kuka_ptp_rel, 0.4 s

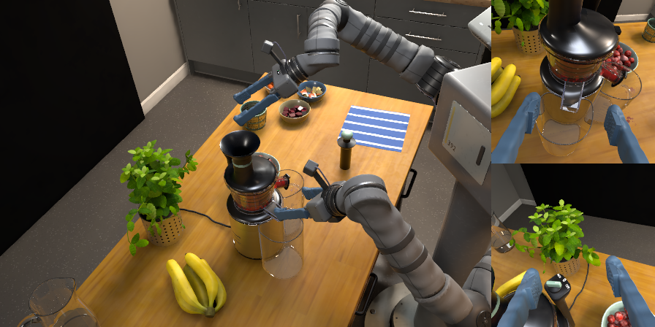R joints 123 39 -96 104 -149 105 45, 654 -211 407, 81 -21 -55, -25 -97 0, 80. L joints 66 27 -33 101 -135 105 -41, 603 45 282, 34 -69 -64, -90 -43 -1, 80. Camera 847 754 1119, -14 -72 -68, -96 27 -9

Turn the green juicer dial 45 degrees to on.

R: PTP_REL {A1 1.93, A2 1.34, A3 0.33, A4 1.66, A5 0.95, A6 1.43, A7 -0.93}
L: PTP_REL {A1 1.85, A2 1.11, A3 0.37, A4 -0.06, A5 1.32, A6 1.37, A7 -0.10}
